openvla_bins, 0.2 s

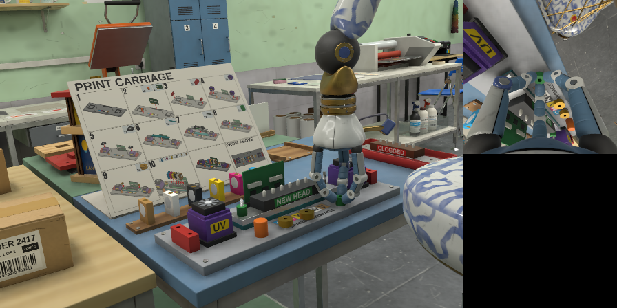R 197 72 812, 8 97 24, -40 25 -88, 12, tips 0 -14 146, 12 7 147, -12 7 147. Base. Camera 304, -8 -97 -24

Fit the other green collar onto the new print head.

128 128 128 128 128 128 0 128 128 128 128 128 128 128 128 128 128 128 128
